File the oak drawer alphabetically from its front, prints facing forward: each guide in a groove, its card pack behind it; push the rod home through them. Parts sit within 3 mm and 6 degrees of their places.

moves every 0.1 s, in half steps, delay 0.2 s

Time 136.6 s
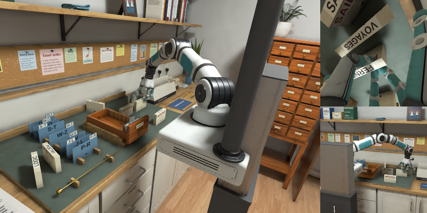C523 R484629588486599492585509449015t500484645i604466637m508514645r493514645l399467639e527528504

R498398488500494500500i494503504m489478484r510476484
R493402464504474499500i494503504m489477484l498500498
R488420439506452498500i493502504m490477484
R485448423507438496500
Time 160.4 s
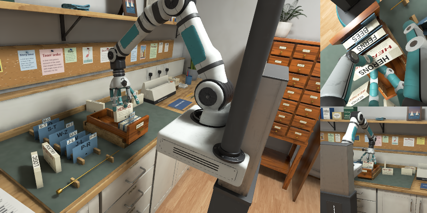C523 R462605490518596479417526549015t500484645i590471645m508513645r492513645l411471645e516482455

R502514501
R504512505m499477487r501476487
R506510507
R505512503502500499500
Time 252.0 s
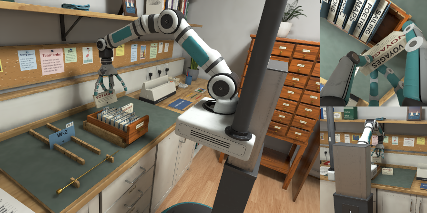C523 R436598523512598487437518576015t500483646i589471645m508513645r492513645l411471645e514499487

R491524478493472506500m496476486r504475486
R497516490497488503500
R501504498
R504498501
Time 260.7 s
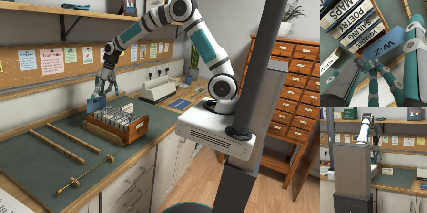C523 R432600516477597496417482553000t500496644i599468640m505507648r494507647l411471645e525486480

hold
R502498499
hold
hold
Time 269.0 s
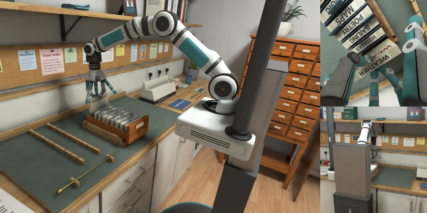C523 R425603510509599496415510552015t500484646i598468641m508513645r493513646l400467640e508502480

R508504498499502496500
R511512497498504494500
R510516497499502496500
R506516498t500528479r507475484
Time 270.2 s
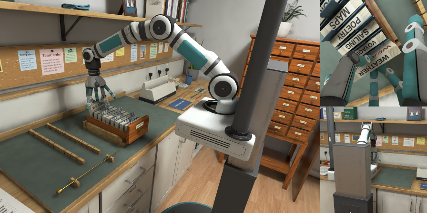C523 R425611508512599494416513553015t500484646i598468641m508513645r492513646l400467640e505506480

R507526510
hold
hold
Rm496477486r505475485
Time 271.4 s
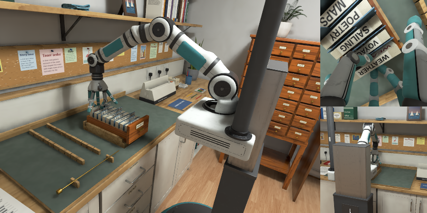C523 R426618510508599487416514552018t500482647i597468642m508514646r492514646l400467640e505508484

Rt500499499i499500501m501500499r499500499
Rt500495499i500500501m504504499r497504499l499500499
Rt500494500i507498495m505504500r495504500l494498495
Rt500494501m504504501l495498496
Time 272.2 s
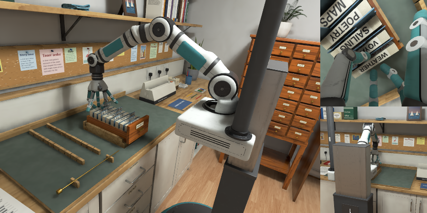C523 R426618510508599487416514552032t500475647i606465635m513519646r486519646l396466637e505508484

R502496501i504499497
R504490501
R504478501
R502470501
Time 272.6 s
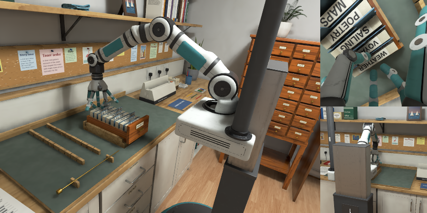C523 R426617510508599487416514552031t500477647i611464631m513519646r486519646l394466635e505508484

R502466499i502499498
R496472499502514499500
R482484497506536498500
R474496495510552497500i500500499
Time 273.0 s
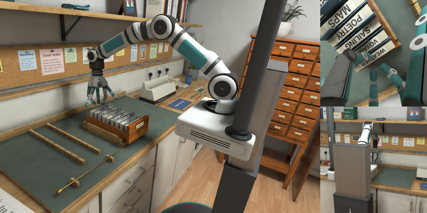C523 R426611510508599487417514554031t500477647i612464630m513519646r486519646l394466635e507505483

R469504495510562497500
R469506495508564498500
R469506495508564498500
R469508495508566500500i500500501
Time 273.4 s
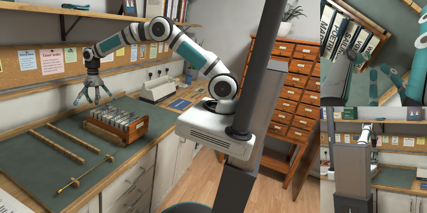C523 R420611509506599491445511583031t500477647i612464629m513519646r486519646l394466635e504507482

R469508495509566502500
R469508495509564502500i500500501
R469508495506564500500
R469510495507566502500
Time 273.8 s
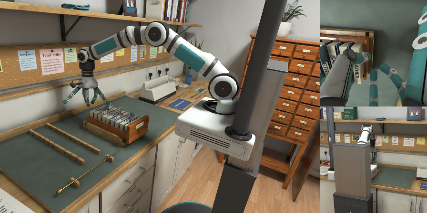C523 R412613508503600495492505600031t500477647i613463629m513519646r486519646l394466635e501512481

R469514495507564502500i501500499
R475516495505554503500
R484522496503538503500
R491516498501522504500i502499498
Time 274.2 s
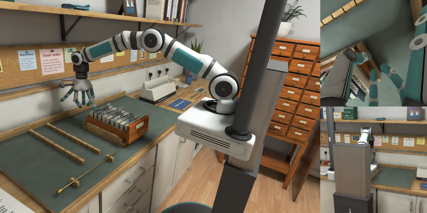C523 R405616507501600499539501592031t500477647i612464630m513519646r486519646l394466635e497519479

R498506499501510502500
hold
hold
hold
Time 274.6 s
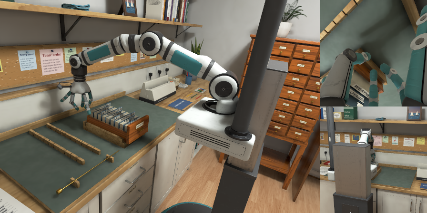C523 R403619506500600500552500585031t500477647i613463629m513519646r486519646l394466635e495522479

hold
hold
R505496503
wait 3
B499501500
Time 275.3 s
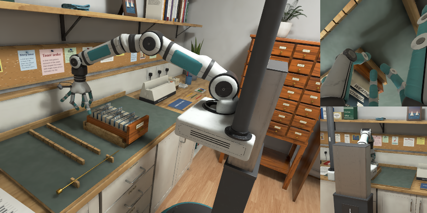C523 R403619506500600500552500585031t500477647i613463629m513519646r486519646l394466635e495522479

B496504500
B492509500
B488514500
B484518500
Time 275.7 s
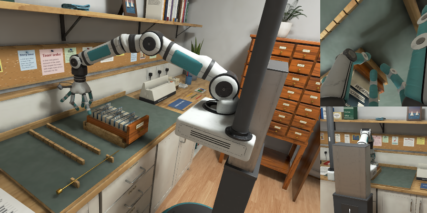C523 R403619505500600500552500585031t500477647i613463629m513519646r486519646l394466635e496522478

B480522500
B477525500
B473529500
B470532500
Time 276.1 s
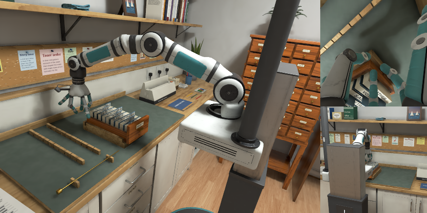C523 R405619494500600500552500585031t500477647i613463629m513519646r486519646l394466635e498522468

B468536500
B466538500
B464540500
B462542500
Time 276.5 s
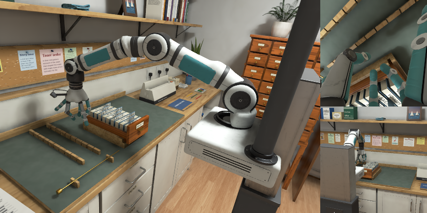C523 R409619474500600500552500585031t500477647i613463629m513519646r486519646l394466635e501522449

B460543499
B460544499
B460544500
B460544500
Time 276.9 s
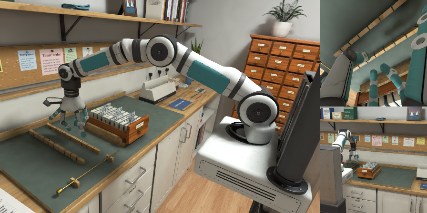C523 R414619450500600500552500585031t500477647i613463629m513519646r486519646l394466635e506522425

B460543500
B461542500
B463541500
B465539500
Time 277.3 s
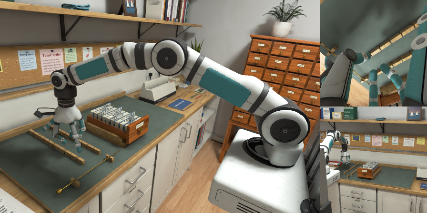C523 R419619424500600500552500585031t500477647i613463629m513519646r486519646l394466635e511522400

B467537500
B470534500
B473530500
B476526500
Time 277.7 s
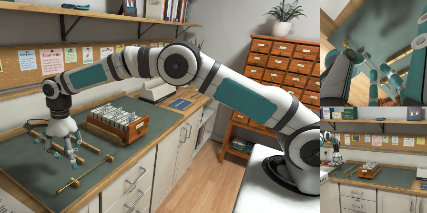C523 R424619402500600500552500585031t500477647i613463629m513519646r486519646l394466635e516522377

B479523500
B482519500
B486515500
B491510500
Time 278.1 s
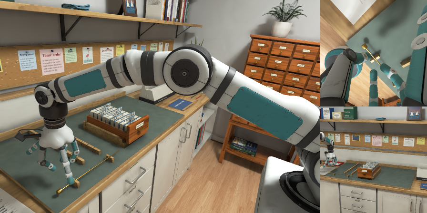C523 R427619387500600500552500585031t500477647i613463629m513519646r486519646l394466635e519522361

B495506500
hold
hold
hold
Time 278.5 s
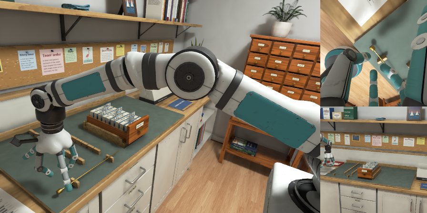C523 R428619382500600500552500585031t500477647i613463629m513519646r486519646l394466635e520522354

hold
hold
R504516499
R504538499
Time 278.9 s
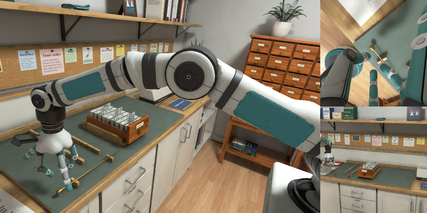C523 R428619382500600500552500585031t500477647i613463629m513519646r486519646l394466635e520522354

R503560497
R501568498
R503562497500498500500
R502546499t500502500m500499500r501499500l493497494
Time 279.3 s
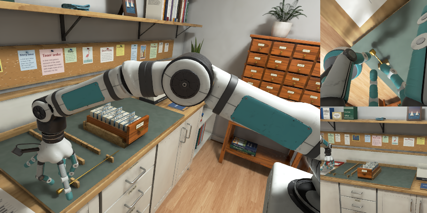C523 R428629381500600500552500585031t500477647i613463629m513519646r486519646l394466635e519526354

R502534499t500505500m498496500r503496500
R502528499t500509500m496494500r505494500
R502516499t500505500m494492500r506492500
R504504501t500505500m497496500r503496500
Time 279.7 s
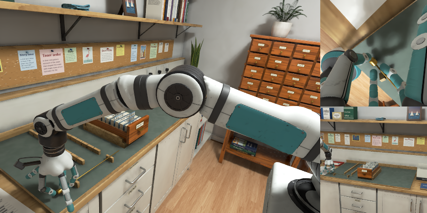C523 R428640381500600500551500586026t500480647i613463629m513517646r487517646l390464632e517533355

Rt500504500m497496500r503496500
Rt500507496i499500501m497496497r503496497l499500499
Rt500516489i497501503m491489491r509488491l501501501
Rt500522484i493502506m488483486r512483486l505502504
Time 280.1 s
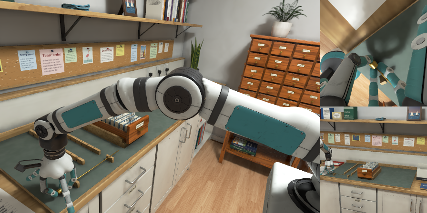C523 R428641381500600500551500586015t500485648i613463629m510513647r491513647l389464631e517534355

Rt500520487i492503507m489485489r511485489l507502505
R502494499t500522485m488483487r512483487l506502505
R502482499502500499500t500523484i494502505m487482486r513482486l503501502
R502468501504500499500i494502505l501500501
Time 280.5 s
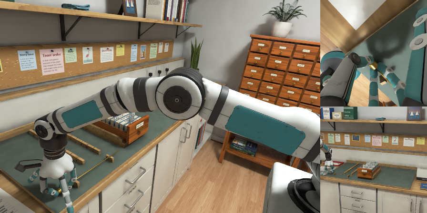C523 R428641381500600500552500586012t500486646i607465635m508512646r492512646l398467638e517534355

R504462501504500499500t500523483i494502504r513482485
R504466501504500499500i497501502l502501502
R502478499
R502492499t500524483i497501502m487481484r513481484l501500500
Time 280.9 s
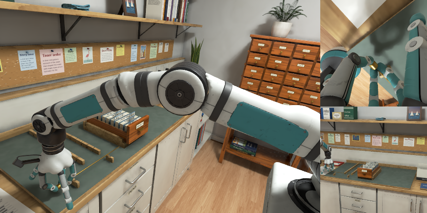C523 R428635381501600502551498586012t500487645i600468640m508512646r492512646l399467639e517531354

Rm486480484r513480484
hold
R506498500
R522498496502494499500
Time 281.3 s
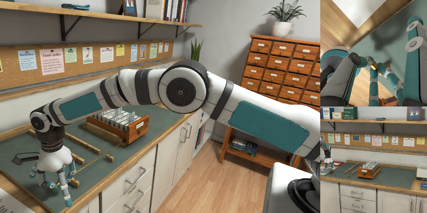C523 R428634381501600503551497586012t500487645i597468642m508512646r492512646l404469643e517530354

R543498491501488498500
R569498486502480499500
R589498482502474499500
R607498480502468499500
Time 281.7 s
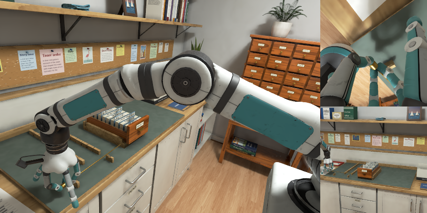C523 R434634380502600504546496589012t500487645i596469642m508512646r492512646l405469643e519525353

R617498486501464498500
R623498492499464498500
R625498498499464498500
R625500504499466498500
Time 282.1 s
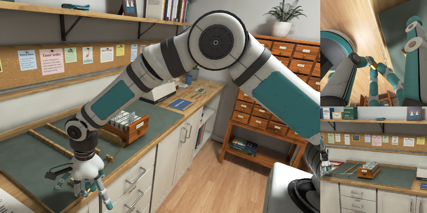C523 R457634376500600505522495597012t500487645i596469642m508512646r492512646l405469643e529506351

R622500511499466498500
R621498520500464500500
R621498526502464499500
R619498533501464498500
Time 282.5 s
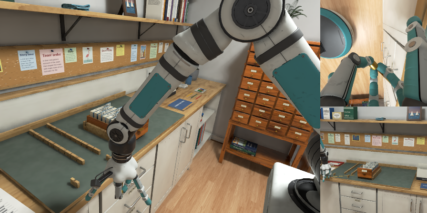C523 R484634378499600505495495600012t500487645i596469642m508512646r492512646l405469643e541492352

R615498541499464498500
R612498548499466498500
R610498555501466498500
R606498560502464499500
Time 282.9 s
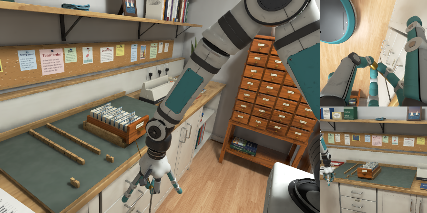C523 R509634386498600505468495595012t500487645i596469642m508512646r492512646l405469643e553484356

R601498566500464500500
R597498573500464500500
R593500581501464498500
R587500587501464498500
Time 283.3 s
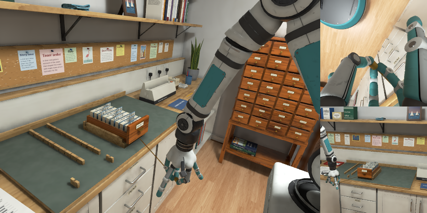C523 R532634399496600504444495583012t500487645i596469642m508512646r492512646l405469643e565481363

R581500589502464499500
R572502587502466499500
R562502582502470499500
R544502562501478498500
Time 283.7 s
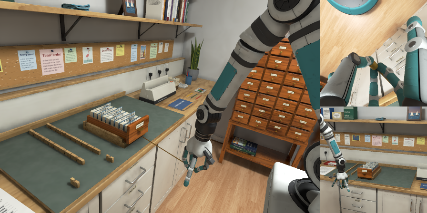C523 R550634418495600503424494565012t500487645i596469642m508512646r492512646l405469643e575481373

R527502542501486498500
R513500521t500523484m486480483r514479483l495499497
R504498507500498500500
hold
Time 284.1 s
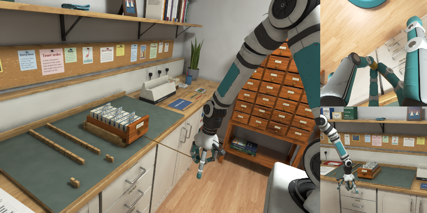C523 R559635430496600502415495553012t500487645i596469642m508512646r492512646l405469643e580485380

hold
hold
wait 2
R499500496
hold
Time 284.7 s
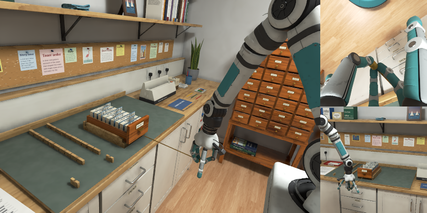C523 R559635431496600502415495553012t500487645i596469642m508512646r492512646l401468640e580485381

hold
hold
R492496507
R481494514
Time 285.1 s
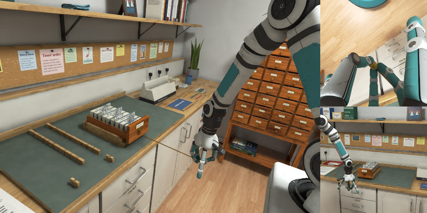C523 R558636430496600502415495553012t500487645i596469642m508512646r492512646l400468640e580485381

R479496515
R481498512
R482498510
R484498509
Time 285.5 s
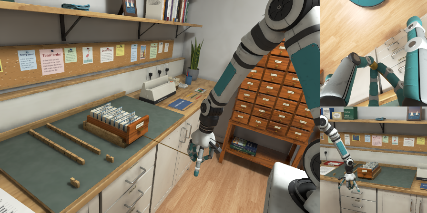C523 R555635433496600502415495553012t500487645i596469642m508512646r492512646l400468640e578486382

R484498509
R484498509
R488496510
Rm487482485r514482484
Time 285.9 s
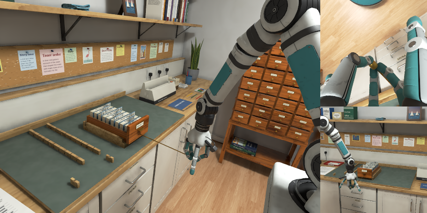C523 R552635434496600502415496553011t500486646i596469642m508511645r492511646l400468640e576487383

hold
hold
R502496501
R513496496t500527482m488483486r513483485
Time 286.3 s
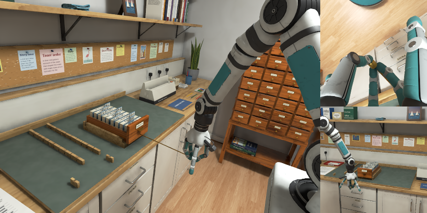C523 R551635435497600501415497553011t500484646i596469642m508509645r492509645l400468640e576488383

R523496487
R530498481
R530498483
R525498486
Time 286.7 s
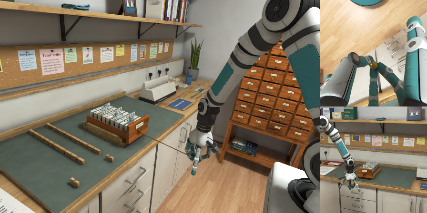C523 R554635433496600502415495553011t500485646i596469642m508510645r492511645l400468640e577486382

R514498492
R507498494
hold
hold
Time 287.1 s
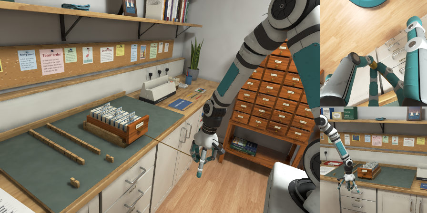C523 R558635431496600502415495553011t500485646i596469642m508511645r492511645l400468640e580485381

R491498505499500496500
R484498509496500493500
R487498506
hold
